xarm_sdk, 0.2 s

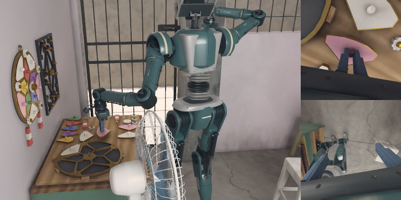R 285 -304 455, 0 0 -100, 0 -100 0, 110. L 118 537 56, 0 1 -100, 100 -9 0, 12. Base. Camera -1290 934 753, 84 -42 -34, -45 -89 -1
right.set_servo_cartesian([284.8, -303.7, 455.0, 180.0, 0.0, -0.1])
right.set_gripper_position(850)
left.set_servo_cartesian([118.1, 537.0, 55.7, 179.9, -0.4, 85.0])
left.set_gripper_position(90)
base.move(0.0, 0.0, 0.0)

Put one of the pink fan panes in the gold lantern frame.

right.set_servo_cartesian([284.6, -303.8, 455.0, 180.0, 0.0, -0.1])
left.set_servo_cartesian([67.7, 559.1, 81.0, 180.0, -0.4, 100.8])
left.set_gripper_position(3)
base.move(-0.1, 0.0, 0.0)
